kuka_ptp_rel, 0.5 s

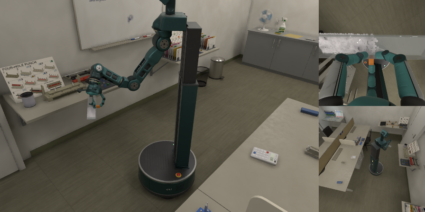R joints -17 31 97 33 -100 139, 517 196 171, 0 0 -100, -30 -95 0, 28, tips 0 -19 150, 16 9 150, -25 15 153. Torso joints 675. Base. Camera 162 1497 950, -4 -85 -52, -100 4 2

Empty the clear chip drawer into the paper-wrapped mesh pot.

PTP_REL {A1 0.01, A2 0.06, A3 -0.19, A4 0.00, A5 0.08, A6 -0.06}
GRIP(12.9)
SET_base({forward 158.9, left -12.5, turn_left -9.42})
